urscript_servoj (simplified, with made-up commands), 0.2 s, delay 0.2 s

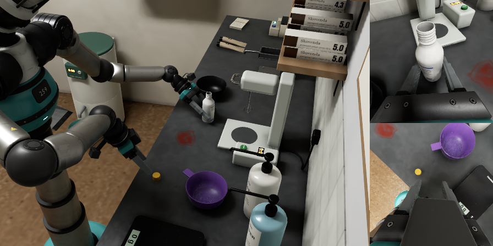R joints 90 29 -112 123 -127 60 -114, 365 18 143, 34 26 -90, 64 -77 2, 50. L joints 1 34 20 67 86 -48 110, 462 442 39, 83 -22 -51, -26 -97 0, 44. Torso joints 408. Camera 714 -660 939, -24 73 -64, 95 31 0
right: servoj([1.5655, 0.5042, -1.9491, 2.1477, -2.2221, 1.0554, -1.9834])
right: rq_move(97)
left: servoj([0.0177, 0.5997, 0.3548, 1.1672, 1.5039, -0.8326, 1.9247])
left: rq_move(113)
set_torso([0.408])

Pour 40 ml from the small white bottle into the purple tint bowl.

left: servoj([0.0188, 0.5983, 0.3550, 1.1641, 1.5045, -0.8325, 1.9207])
left: rq_move(15)
